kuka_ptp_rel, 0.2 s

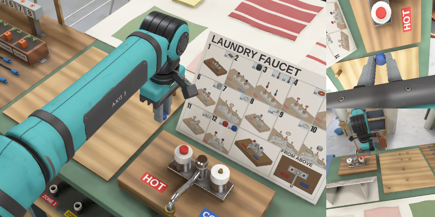R joints 3 -8 101 1 87 -86, 569 -27 187, 0 1 -100, -99 13 0, 21. Camera 4 -327 873, 61 32 -72, 47 -88 0

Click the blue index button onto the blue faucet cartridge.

PTP_REL {A1 5.37, A2 -0.36, A3 -0.01, A4 0.00, A5 0.37, A6 -5.37}
GRIP(9.7)
